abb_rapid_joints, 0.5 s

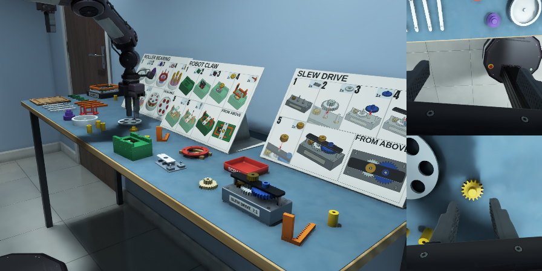R joints 85 0 -117 55 -65 11 -46, 553 -16 69, -1 -1 -100, 26 -97 1, 37. L joints 9 129 3 125 -76 38 128, 348 377 383, 0 0 -100, 0 -100 0, 110. Torso joints 805. Base. Camera 115 -1288 375, 49 82 -29, 86 -51 0
T_ROB_R: MoveAbsJ [85.1,0.0,-117.4,55.2,-64.7,11.0,-46.1], vmax, fine, tool0;
T_ROB_R: g_MoveTo 37.5;
T_ROB_L: MoveAbsJ [9.2,128.7,2.8,124.8,-75.8,38.2,127.5], vmax, fine, tool0;
T_ROB_L: g_MoveTo 110.0;
Set_torso [804.8];
Set_base [0.0,0.0,0.0];

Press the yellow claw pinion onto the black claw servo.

T_ROB_R: MoveAbsJ [82.6,-1.5,-118.6,51.8,-62.7,10.7,-47.0], vmax, fine, tool0;
T_ROB_L: MoveAbsJ [9.1,128.7,2.7,124.7,-75.8,38.2,127.4], vmax, fine, tool0;
